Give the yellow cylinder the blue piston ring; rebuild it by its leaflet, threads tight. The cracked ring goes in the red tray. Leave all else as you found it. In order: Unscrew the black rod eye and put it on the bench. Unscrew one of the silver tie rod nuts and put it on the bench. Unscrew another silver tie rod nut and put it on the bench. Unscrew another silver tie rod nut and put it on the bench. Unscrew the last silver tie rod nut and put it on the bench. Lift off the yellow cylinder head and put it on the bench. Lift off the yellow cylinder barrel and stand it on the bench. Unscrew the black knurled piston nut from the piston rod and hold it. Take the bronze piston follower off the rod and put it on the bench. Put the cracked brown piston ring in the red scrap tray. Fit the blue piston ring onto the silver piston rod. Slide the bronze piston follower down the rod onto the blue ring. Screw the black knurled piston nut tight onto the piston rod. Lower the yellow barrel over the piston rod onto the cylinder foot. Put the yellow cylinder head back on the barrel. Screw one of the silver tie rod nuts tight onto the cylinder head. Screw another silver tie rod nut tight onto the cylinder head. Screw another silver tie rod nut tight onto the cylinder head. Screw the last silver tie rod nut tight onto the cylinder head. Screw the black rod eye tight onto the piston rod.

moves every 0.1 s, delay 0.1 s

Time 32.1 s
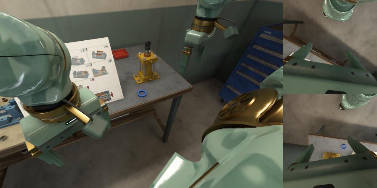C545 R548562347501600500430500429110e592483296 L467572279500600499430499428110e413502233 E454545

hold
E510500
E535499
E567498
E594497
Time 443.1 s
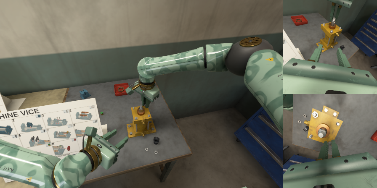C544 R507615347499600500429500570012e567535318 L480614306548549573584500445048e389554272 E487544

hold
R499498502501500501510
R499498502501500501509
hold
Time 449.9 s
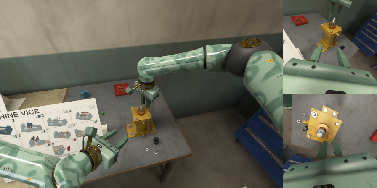C544 R506615348499600500419499558021e568537318 L480614306548549573584500445048e390554272 E487544

R500500499500445500500
R500500499500444500500
R500500499500444500500e501509500
R501500499500444501500
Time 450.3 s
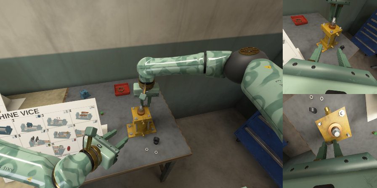C544 R506615348499600499401499486021e569541318 L480614306548549573584500445048e390554272 E487544

R500500499500444501500
R500500500500444500500
R500500500500444500500
R500500499500443500500
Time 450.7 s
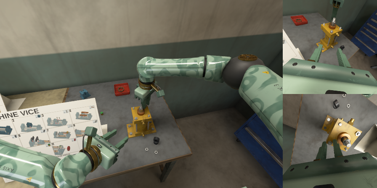C544 R506615348499600499447498416021e570546317 L480614306548549573584500445048e389554272 E487544

R501500499500444500500
R501500499500443500500
R500500500500444501500
R500500500500444501500
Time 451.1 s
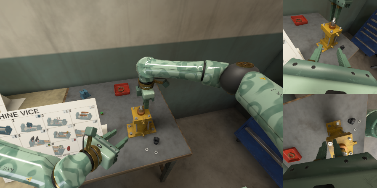C544 R507615348500600498530498405021e570551317 L480614306548549573584500445048e389554272 E487544

R500500499501443501500
R500499499501443501500
R501500499500444500500
R500500500500444500500
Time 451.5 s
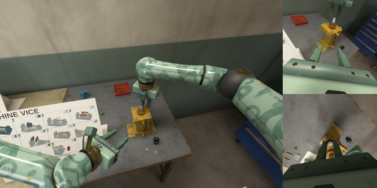C544 R507615348500600499593499463021e570556316 L480614306548549573584500445048e389554272 E487544

R500500500500444501500
R500500499500444501500
R500500499500444501500
R500500499500444501500e500506498
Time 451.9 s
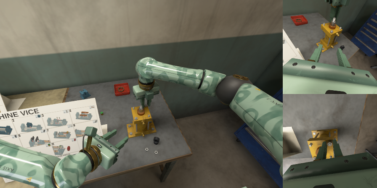C544 R507615348500600500589500546021e570560315 L480614306548549573584500445048e389554272 E487544

R500499500501443501500
R500500500501448501486
R500500499500468500500
hold
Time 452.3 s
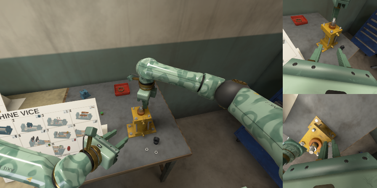C544 R507615348500600501529499596013e570564314 L480614306548549573584500445048e390554272 E487544

R500500500500499500500
R500500500500504500500
R500500500500524500500
R500500500500546499500
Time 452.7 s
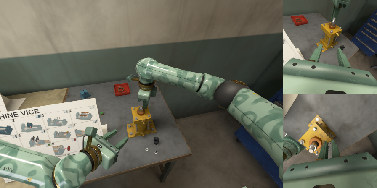C544 R507615348500600501532499595012e570564314 L480614306548549573584500445048e390554272 E487544

R500500500500555499500
R500499500500556499500
R500499500500557499500
R500499500501556499500
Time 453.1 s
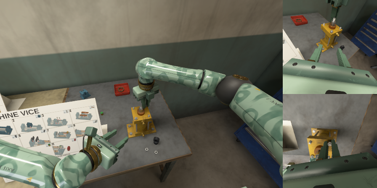C544 R507615348500600500596500529012e570559315 L480614306548549573584500445048e390554272 E487544

R500499500501556499500
R500499500500556499500
R500499500500557499500
R500499500500557499500
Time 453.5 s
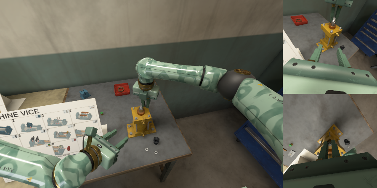C544 R507615348501600499584499445012e570555316 L480614306548549573584500445048e389554272 E487544

R500499500500556499500
R500499500500556500500
R499499501500556500500
R499499501500556499500
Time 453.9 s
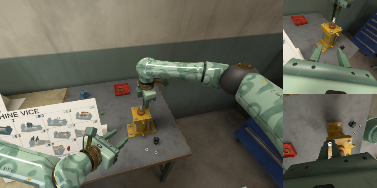C544 R507615348500600499512499401012e570551317 L480614306548549573584500445048e389554272 E487544

R499499501500557499500
R499499501500557500500
R499499501500557500500
R499498501500557500500e497485502
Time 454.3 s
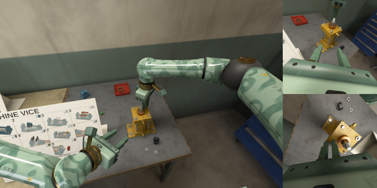C544 R507616348499600498440498420012e570548317 L480614306548549573584500445048e389554272 E487544

R499498502501557500500
R499498502501557499500
R499498502500556499500
R499498502501556500500
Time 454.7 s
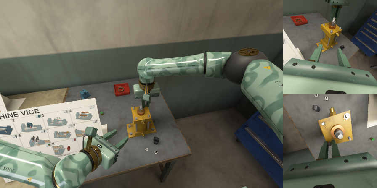C544 R507616347499600499400499495012e569542318 L480614306548549573584500445048e389554272 E487544

R499498502501556500500
R499498503501552500500
R499498503501532500504
hold
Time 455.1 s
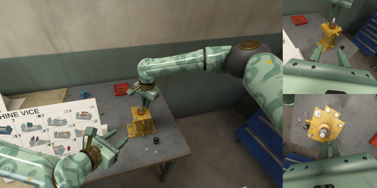C544 R507616347499600499426500567012e568537318 L480614306548549573584500445048e389554272 E487544

hold
hold
R499498502501500500500
hold
hold
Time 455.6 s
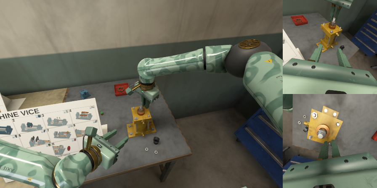C544 R507616347499600499429500571012e567536318 L480614306548549573584500445048e389554272 E487544

R499498503501499500510
R499498503501499500509
R499498502
hold
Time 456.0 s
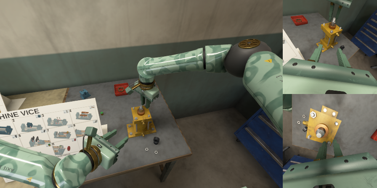C544 R506615348499600500429500570021e567536318 L480614306548549573584500445048e390554272 E487544

R500500499501487500500
R500500499500464501500
R500500499500448501500
R501500500500444500500
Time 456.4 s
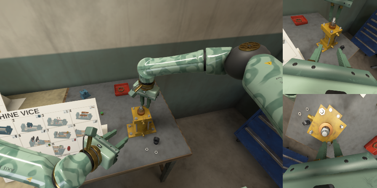C544 R506615348498600500409498540021e568538318 L480614306548549573584500445048e390554272 E487544

R501500499500443500500
R500500499500444500500
R500500499500444500500e502508499
R500499499500444500500
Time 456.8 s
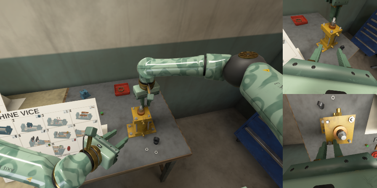C544 R506615348499600499410499456021e570544318 L480614306548549573584500445048e390554272 E487544

R500499499500443500500
R500500499500443501500
R501501499500444501500
R501500500500445500500
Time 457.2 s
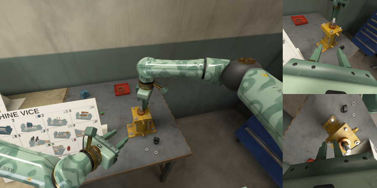C544 R506615348499600498477498403021e570548317 L480614306548549573584500445048e390554272 E487544

R500499500500444500500
R500500499500443500500
R500500499500444501500
R500500499500443501500
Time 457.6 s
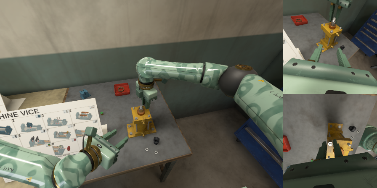C544 R507615348501600498560498420021e570553316 L480614306548549573584500445048e390554272 E487544

R500500500501444501500
R500500500501444501500
R500500499500444500500
R500500499500443500500
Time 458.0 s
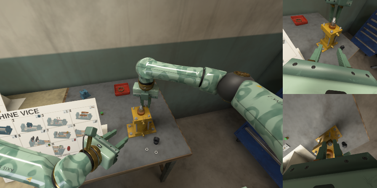C544 R507615348501600500600499504021e570559315 L480614306548549573584500445048e390554272 E487544

R500500500500443501500
R500500499500444501500
R500499499500444501500
R500500499500443501500
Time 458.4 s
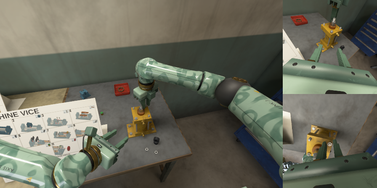C544 R507615348500600500569499573021e570562314 L480614306548549573584500445048e390554272 E487544

R500500500500457501486
R500500500500479500500
hold
hold
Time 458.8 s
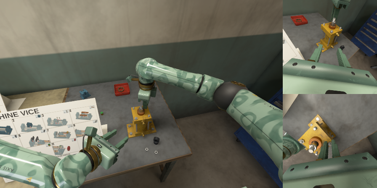C544 R506615348500600500524500597012e570565313 L480614306548549573584500445048e390554272 E487544

R500500500501514500500
R500500500501537500500
R500499500500552499500e501487504
R500499500500556499500
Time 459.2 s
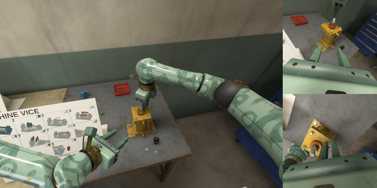C544 R506615348500600501558499581012e570564314 L480614306548549573584500445048e389554272 E487544

R500499500500556499500
R500499500500556499500
R500499500500557499500
R500499500500557499500
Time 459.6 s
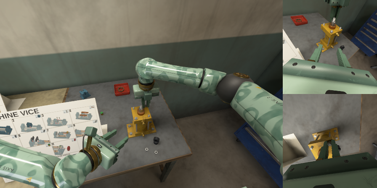C544 R507615348500600500600500508012e570559315 L480614306548549573584500445048e389554272 E487544

R500499500500556499500
R500499500500557499500
R500499500500557499500
R499499500500556499500
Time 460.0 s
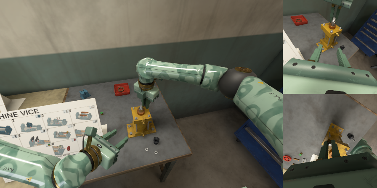C544 R507615348500600499570499429012e570555316 L480614306548549573584500445048e389554272 E487544

R499499500500556499500
R499499501500555499500
R499499501500556499500
R499499501500557500500
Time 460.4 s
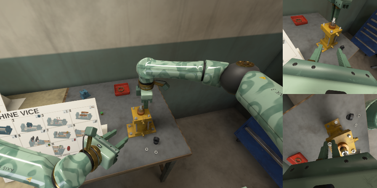C544 R507616348500600498491498400012e570550317 L480614306548549573584500445048e389554272 E487544

R499498501501556500500
R499498501501557500500
R499498502500556500500e496486502
R499498502500556500500
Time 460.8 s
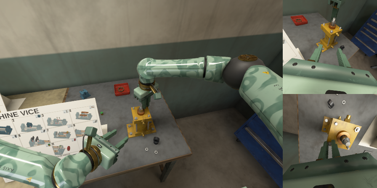C544 R507616347499600499417498444012e570546318 L480614306548549573584500445048e389554272 E487544

R499498502501556500500
R499498502501556499500
R499498502501556499500
R499498503501556500500
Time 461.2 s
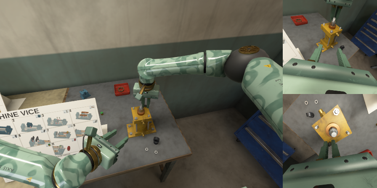C544 R507616347499600499404499527012e569540318 L480614306548549573584500445048e389554272 E487544

R499498503501543500500
R499498503501521500500
hold
hold
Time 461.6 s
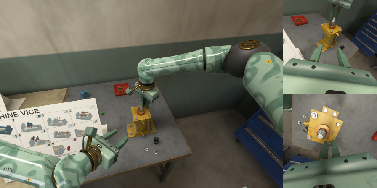C544 R507616347499600499429500571012e567537318 L480614306548549573584500445048e389554272 E487544

R499498503501499500510
R499498503501499500509
hold
hold
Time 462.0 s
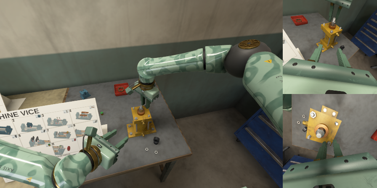C544 R506616348499600500429499570021e567537318 L480614306548549573584500445048e390554272 E487544

R500499498501496500500
R500499498500476500500
R500500499500454501500
R501501500500445501500
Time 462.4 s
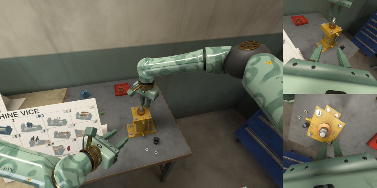C544 R506615348499600500413499550021e568537318 L480614306548549573584500445048e390554272 E487544

R501500499500443500500
R500500499500443500500
R500500499500444500500e502508499
R501500499500444500500
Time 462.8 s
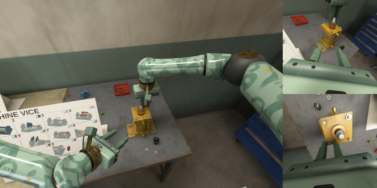C544 R506616348498600499406498466021e570543318 L480614306548549573584500445048e390554272 E487544

R500500499500443500500
R500500500500443500500
R500500500500444500500
R500500499500444501500
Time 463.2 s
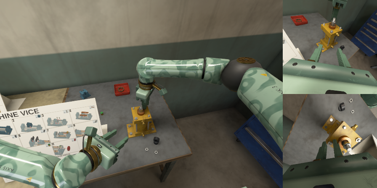C544 R506616348500600498467498406021e570548317 L480614306548549573584500445048e390554272 E487544

R501500499500444501500
R501500499500443500500
R500499500501443500500
R500500500501445501500
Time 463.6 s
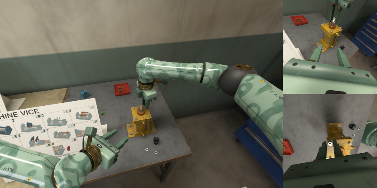C544 R507616348501600499559499419021e570554316 L480614306548549573584500445048e390554272 E487544

R500500499500443501500
R500500499500443500500
R500500500500444500500
R500499500500444501500
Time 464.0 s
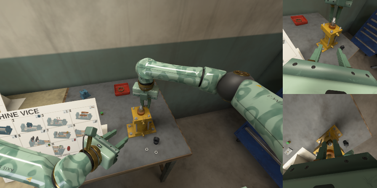C544 R507616348501600500599499483021e570557316 L480614306548549573584500445048e389554272 E487544

R500500499500444501500
R500500499500444501500
R500500499500444501500
R500500499500444501500
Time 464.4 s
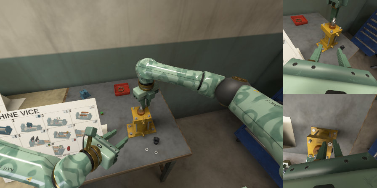C544 R507615348500600500576500565021e570562314 L480614306548549573584500445048e389554272 E487544

R500500500500448501486
R500500500500468500500
hold
hold
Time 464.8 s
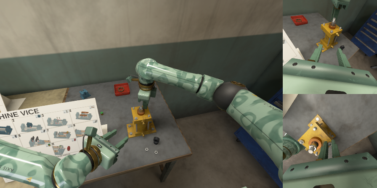C544 R506616348500600500525500597012e569565313 L480614306548549573584500445048e390554272 E487544

R500499500501504500500
R500499500501524500500
R500499500500546500500
R500499500500555499500
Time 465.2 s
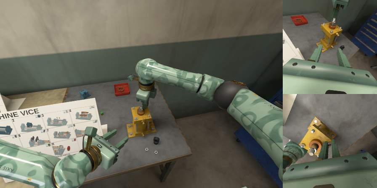C544 R506616348500600501549499587012e570564314 L480614306548549573584500445048e389554272 E487544

R500499500500557499500
R500499500500557499500
R500499500500556499500
R500499500500556499500e500486503
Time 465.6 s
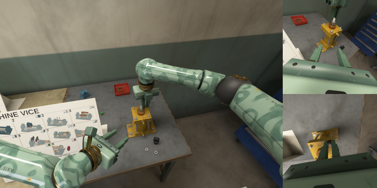C544 R507616348500600500598500518012e570560315 L480614306548549573584500445048e389554272 E487544

R500499500500556499500
R500499500500556499500
R500498500500557499500
R500498500500555499500
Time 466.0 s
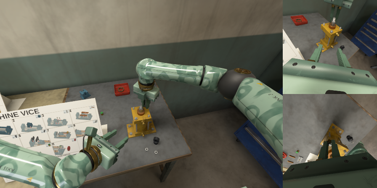C544 R507616348500600499577499437012e570555316 L480614306548549573584500445048e389554272 E487544

R499498500500556499500
R499498500500557499500
R499498501500557499500
R499498501500557500500
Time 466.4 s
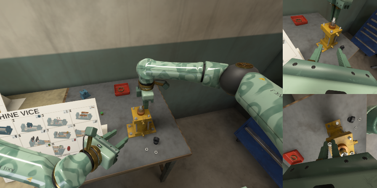C544 R507616348500600499501499400012e570551317 L480614306548549573584500445048e389554272 E487544

R499498501500556500500
R499498501500556500500
R499498501500557500500
R499498502500557500500
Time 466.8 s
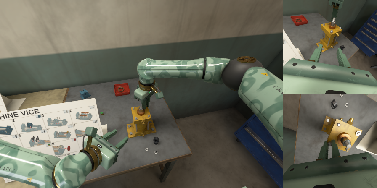C544 R507616347499600499424498435012e570547317 L480614306548549573584500445048e389554272 E487544

R499498502500556500500e496485502
R499498502501557499500
R499498502501556499500
R499498502501557500500
